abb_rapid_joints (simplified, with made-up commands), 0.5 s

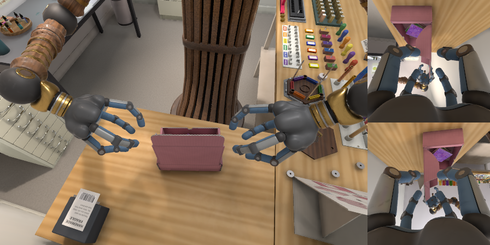R joints 58 55 -80 98 97 -80 -108, 656 -140 236, -8 72 -68, -76 40 51, 69, tips 0 -43 179, 43 0 178, 0 46 179, -43 0 179. L joints 79 56 -92 117 89 -68 -89, 599 187 236, 17 -71 -68, 58 63 -51, 73, tips 0 42 179, 43 0 179, 0 -51 179, -43 -1 179. Torso joints 431. Base. Camera 863 107 728, -50 -18 -85, -26 96 -5
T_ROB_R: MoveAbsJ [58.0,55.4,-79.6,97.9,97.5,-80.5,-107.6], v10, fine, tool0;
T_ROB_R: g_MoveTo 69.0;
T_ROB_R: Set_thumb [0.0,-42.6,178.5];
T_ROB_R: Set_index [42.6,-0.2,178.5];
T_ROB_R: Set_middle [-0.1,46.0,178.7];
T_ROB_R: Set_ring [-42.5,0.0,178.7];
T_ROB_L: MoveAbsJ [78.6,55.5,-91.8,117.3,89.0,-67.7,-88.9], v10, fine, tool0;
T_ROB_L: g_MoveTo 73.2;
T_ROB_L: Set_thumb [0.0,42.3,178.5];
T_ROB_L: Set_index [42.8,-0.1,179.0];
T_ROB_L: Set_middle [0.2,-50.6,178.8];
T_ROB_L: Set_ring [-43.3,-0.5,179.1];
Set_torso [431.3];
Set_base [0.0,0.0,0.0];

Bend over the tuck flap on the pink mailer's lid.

T_ROB_R: MoveAbsJ [57.9,55.5,-79.6,97.8,97.5,-80.6,-107.7], v10, fine, tool0;
T_ROB_R: g_MoveTo 65.8;
T_ROB_R: Set_thumb [0.0,-42.9,178.9];
T_ROB_R: Set_index [42.5,-0.2,178.7];
T_ROB_R: Set_middle [-0.1,42.6,179.0];
T_ROB_R: Set_ring [-42.4,0.0,178.9];
T_ROB_L: MoveAbsJ [78.5,55.6,-91.7,117.3,89.2,-67.9,-89.0], v10, fine, tool0;
T_ROB_L: g_MoveTo 65.4;
T_ROB_L: Set_thumb [0.0,42.4,178.6];
T_ROB_L: Set_index [43.2,-0.2,178.9];
T_ROB_L: Set_middle [0.2,-43.0,178.8];
T_ROB_L: Set_ring [-43.9,-0.4,179.1];
